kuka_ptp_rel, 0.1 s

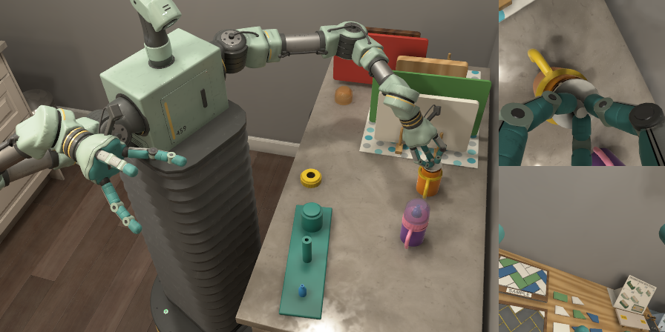R joints 17 102 29 133 -124 62 -59, 439 -344 597, 98 16 -14, 18 -98 12, 142, tips 0 -82 147, 71 41 147, -71 41 147. L joints 74 61 -81 92 -147 84 34, 593 454 130, 42 21 -88, 82 34 47, 9, tips 0 11 146, 12 -7 146, -10 -6 146. Torso joints 488. Base. Camera 1033 -629 1259, -53 46 -71, 72 69 -9

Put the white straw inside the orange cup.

L: PTP_REL {A1 -0.17, A2 0.10, A3 -0.05, A4 0.41, A5 -0.61, A6 -0.17, A7 0.53}
L: GRIP(0.0)
